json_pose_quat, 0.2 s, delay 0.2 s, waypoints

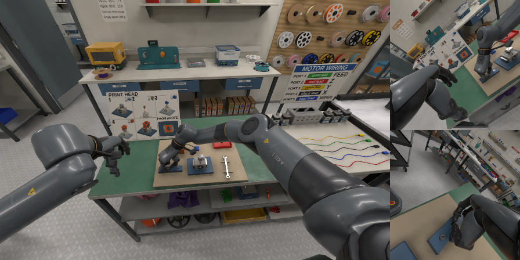R 587 11 30, 0 0 -100, -19 98 0, 0, tips 17 34 108, 25 54 110, 6 44 68, -13 40 60. L 482 158 263, 0 0 -100, -99 15 0, 69, tips 17 -4 124, 27 -89 125, 6 -90 125, -13 -40 66. Camera 132 -18 668, 73 -17 -66, -22 -98 0
{"right": {"position": [0.587, 0.011, 0.030], "rotation": [0.002, -0.097, 0.995, 0.002], "gripper": 0.000, "thumb": [0.017, 0.034, 0.108], "index": [0.025, 0.054, 0.110], "middle": [0.006, 0.044, 0.068], "ring": [-0.013, 0.040, 0.060]}, "left": {"position": [0.482, 0.158, 0.263], "rotation": [0.001, -0.651, 0.759, 0.000], "gripper": 0.069, "thumb": [0.017, -0.004, 0.124], "index": [0.027, -0.089, 0.125], "middle": [0.006, -0.090, 0.125], "ring": [-0.013, -0.040, 0.066]}}

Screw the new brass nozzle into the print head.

{"right": {"position": [0.587, 0.011, 0.044], "thumb": [0.018, 0.039, 0.106], "index": [0.025, 0.049, 0.107], "middle": [0.006, 0.045, 0.065], "ring": [-0.013, 0.041, 0.058]}, "left": {"position": [0.483, 0.158, 0.263], "rotation": [0.000, -0.651, 0.759, -0.002], "index": [0.028, -0.089, 0.125], "middle": [0.006, -0.091, 0.125]}}
